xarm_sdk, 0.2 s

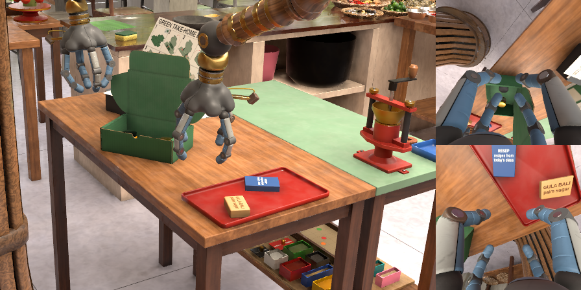R 452 -184 123, 2 13 -99, -100 1 -2, 109, tips 0 -64 179, 64 0 179, 0 64 179, -65 0 179. L 476 300 167, 6 -17 -98, 29 95 -14, 50, tips 0 35 179, 35 0 179, 0 -35 179, -34 0 179. Base. Camera -630 -1225 724, 69 63 -37, 68 -73 4
right.set_servo_cartesian([451.6, -184.2, 122.7, -178.9, 7.7, -90.3])
right.set_gripper_position(472)
right.move_thumb(0.0, -64.3, 179.2)
right.move_index(64.3, 0.2, 178.8)
right.move_middle(0.1, 63.8, 179.0)
right.move_ring(-64.6, -0.4, 179.0)
left.set_servo_cartesian([476.0, 300.3, 166.7, -171.8, 5.9, 163.9])
left.set_gripper_position(217)
left.move_thumb(0.0, 35.0, 179.0)
left.move_index(34.8, 0.1, 178.7)
left.move_middle(0.1, -34.5, 178.9)
left.move_ring(-34.4, -0.3, 178.8)
base.move(0.0, 0.0, 0.0)

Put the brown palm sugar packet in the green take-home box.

right.set_servo_cartesian([444.5, -234.7, 122.9, -178.0, 6.0, -87.1])
right.set_gripper_position(475)
right.move_thumb(0.0, -64.6, 179.3)
right.move_index(65.1, 0.2, 178.8)
right.move_middle(0.1, 64.2, 179.0)
right.move_ring(-64.9, -0.4, 179.0)
left.set_servo_cartesian([476.0, 300.1, 166.8, -171.8, 5.9, 163.9])
left.set_gripper_position(218)
left.move_thumb(0.0, 34.6, 179.4)
left.move_index(34.4, 0.0, 179.4)
left.move_middle(0.0, -34.9, 179.0)
left.move_ring(-34.8, -0.3, 178.9)
base.move(-0.1, 0.1, 0.0)
